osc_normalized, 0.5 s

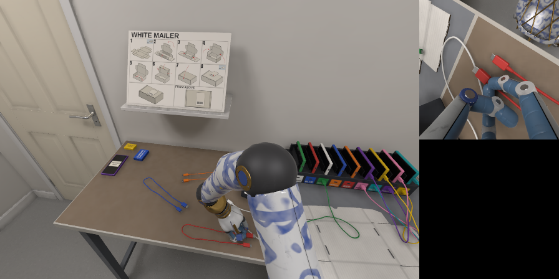R 400 96 17, 1 -56 -83, 0 83 -56, 12, tips 0 27 99, 5 4 143, -7 3 144. Base. Camera 26 166 721, 79 13 -60, 17 -99 0

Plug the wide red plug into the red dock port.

[-0.001, 0.002, 0.129, 0.000, 0.000, 0.000, 0.88, 0.000, 0.007, 0.013, 0.000, 0.000, 0.000, 0.000, 0.000, 0.000, 0.000, 0.000, 0.000]
